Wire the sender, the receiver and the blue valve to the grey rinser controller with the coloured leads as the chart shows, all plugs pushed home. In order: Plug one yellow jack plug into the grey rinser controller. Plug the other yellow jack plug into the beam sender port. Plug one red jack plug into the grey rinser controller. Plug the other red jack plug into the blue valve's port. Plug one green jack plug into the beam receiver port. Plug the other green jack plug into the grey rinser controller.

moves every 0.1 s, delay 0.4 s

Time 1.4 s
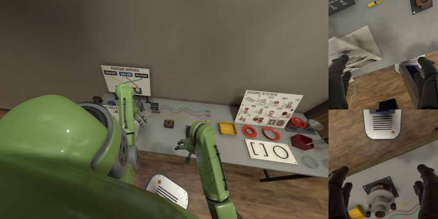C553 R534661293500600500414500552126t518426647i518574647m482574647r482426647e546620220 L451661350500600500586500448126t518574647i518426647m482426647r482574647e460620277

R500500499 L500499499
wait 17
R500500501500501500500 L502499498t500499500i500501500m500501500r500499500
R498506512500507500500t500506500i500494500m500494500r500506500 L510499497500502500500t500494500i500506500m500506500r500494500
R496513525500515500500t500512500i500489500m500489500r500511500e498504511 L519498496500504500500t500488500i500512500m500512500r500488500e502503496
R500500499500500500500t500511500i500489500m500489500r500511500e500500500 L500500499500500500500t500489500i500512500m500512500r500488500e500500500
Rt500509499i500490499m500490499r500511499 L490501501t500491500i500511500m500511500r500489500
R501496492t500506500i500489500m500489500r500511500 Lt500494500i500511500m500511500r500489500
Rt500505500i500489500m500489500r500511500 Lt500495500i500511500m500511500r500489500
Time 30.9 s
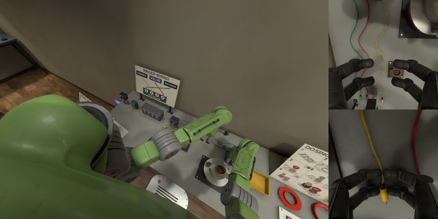C553 R618721298500600500551500586000t518491631i518507631m482514630r482486630e568639241 L569676323501600501448501414031t518524630i518476630m482477630r482523631e500610287

R498499499t500509494i500485491m500486493r500514493
R498487499
R500473498
R507465495t500509494i500485490 L498499499499500501500
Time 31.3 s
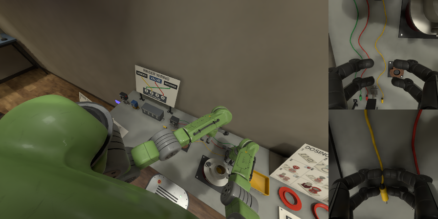C553 R618721298500600500551500586000t518492630i518506631m482513629r482487630e568639242 L569676323501600501448501414031t518524630i518476630m482477630r482523631e500610287

R513465490500500500500t500510494r500514493
R522471485
R529478481 L499500500
R532483479m500487493 L500500500
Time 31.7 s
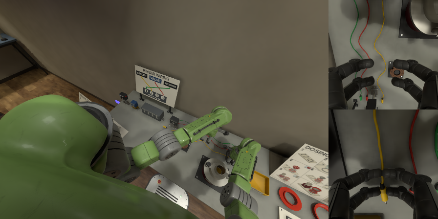C553 R618715297500600500551500586000t519492631i518505631m482511629r482488629e566639240 L569676323501600501448501414031t518524630i518476630m482477630r482523631e499610287

R532485478
R532486478 L499499500
R533485479
R532486478 L499499500
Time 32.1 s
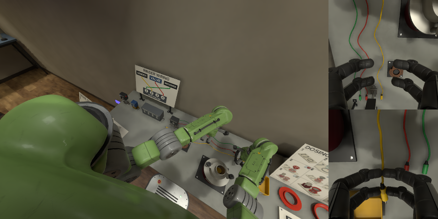C553 R627703291500600501551499586000t518492631i518505631m482511629r482488630e570637238 L569676323500600500448500414031t518524630i518476630m482477630r482523631e500609288

R532486478 L499500500
R532486478
R533486478
R533485478
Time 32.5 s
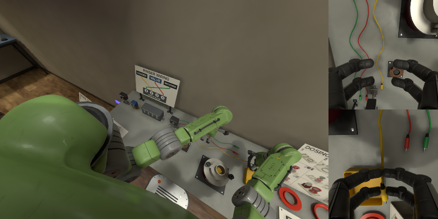C553 R641697281500600500551500586000t518492631i518505631m482511629r482488630e577633238 L569676323500600500448500414031t518524630i518476630m482477630r482523631e500609288

R532485479 L499500500
R531486479
R531486479 L498499501
R526488481
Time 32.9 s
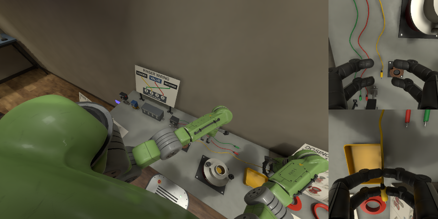C553 R656692271500600500551500586000t518492631i518505631m482511629r482488630e587628237 L569676323500600500448500414031t518524630i518476630m482477630r482523631e500609288

R520490486
R510494492
hold
hold
